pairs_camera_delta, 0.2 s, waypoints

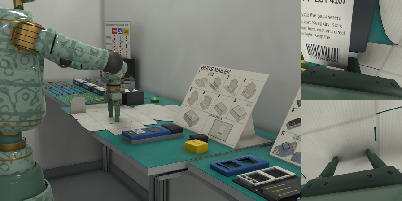R -175 77 1830, 0 98 20, 40 18 -90, 86. L -183 18 2134, -6 94 34, 36 34 -87, 0. Base. Camera 450, 0 -98 -20

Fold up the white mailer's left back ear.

R: position x=+1 y=+12 z=+1 rotation rx=+0.0 ry=-0.5 rz=-0.1 | L: position x=+4 y=-5 z=-7 rotation rx=+0.7 ry=+0.5 rz=-1.6 | base forward=+0 left=+0 turn_left=+0.0
